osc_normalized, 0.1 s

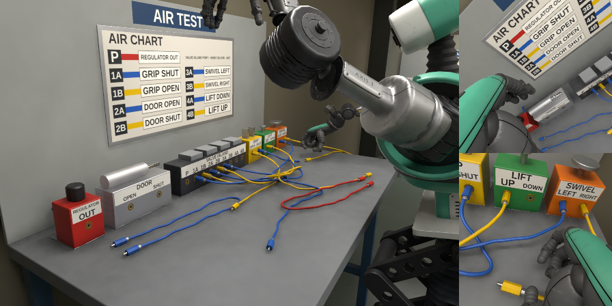R 516 -401 37, 14 36 -92, 94 -33 1, 20, tips 17 22 107, 17 71 107, 6 43 74, -10 40 66, -21 39 59. L 470 239 487, 0 0 -100, -100 0 0, 96, tips 15 12 123, 21 -106 124, 4 -106 125, -13 -107 122, -28 -104 102. Base. Camera 35 911 404, 54 -80 -27, -83 -56 0

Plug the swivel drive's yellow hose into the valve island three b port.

[-0.014, 0.039, -0.057, -0.017, 0.013, -0.009, 0.83, 0.006, 0.053, -0.012, 0.013, -0.054, -0.012, 0.000, 0.000, -0.013, 0.000, 0.007, -0.012, 0.003, 0.000, -0.006, 0.000, 0.000, 0.000, 0.000, 0.000, 0.000, -1.00, 0.000, 0.000, 0.000, 0.000, 0.000, 0.000, 0.000, 0.000, 0.000, 0.000, 0.000, 0.000, 0.000, 0.000, 0.000, 0.000, 0.000, 0.000]
